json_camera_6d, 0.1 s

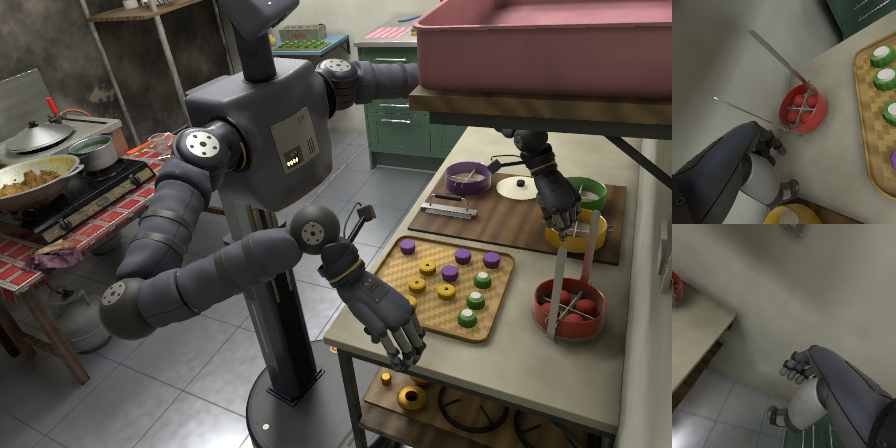R 88 186 771, 14 83 55, 79 24 -56, 47, tips 15 16 124, 21 78 125, 4 79 125, -12 79 122, -28 81 109. L 511 13 1155, 33 78 53, -15 -52 84, 24, tips 15 -20 124, 15 -75 125, 6 -43 74, -10 -40 66, -21 -39 60. Base. Camera 833, -14 -83 -55
{"right": {"position": [0.088, 0.186, 0.771], "rotation": [0.595, -0.510, 0.621, 0.792, 0.241, -0.561], "gripper": 0.047, "thumb": [0.015, 0.016, 0.124], "index": [0.021, 0.078, 0.125], "middle": [0.004, 0.079, 0.125], "ring": [-0.012, 0.079, 0.122], "little": [-0.028, 0.081, 0.109]}, "left": {"position": [0.511, 0.013, 1.155], "rotation": [-0.934, 0.353, 0.054, -0.146, -0.516, 0.844], "gripper": 0.024, "thumb": [0.015, -0.020, 0.124], "index": [0.015, -0.075, 0.125], "middle": [0.006, -0.043, 0.074], "ring": [-0.010, -0.040, 0.066], "little": [-0.021, -0.039, 0.060]}, "base": [0.000, 0.000, 0.000]}

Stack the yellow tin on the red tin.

{"right": {"position": [0.088, 0.186, 0.771], "rotation": [0.595, -0.509, 0.622, 0.792, 0.241, -0.561], "gripper": 0.048, "thumb": [0.015, 0.016, 0.124], "index": [0.021, 0.078, 0.125], "middle": [0.004, 0.079, 0.125], "ring": [-0.012, 0.079, 0.122], "little": [-0.027, 0.081, 0.109]}, "left": {"position": [0.551, -0.004, 1.190], "rotation": [-0.945, 0.326, -0.037, -0.207, -0.504, 0.839], "gripper": 0.024, "thumb": [0.015, -0.020, 0.124], "index": [0.015, -0.074, 0.125], "middle": [0.006, -0.043, 0.074], "ring": [-0.010, -0.040, 0.066], "little": [-0.021, -0.039, 0.060]}, "base": [0.000, 0.000, 0.000]}
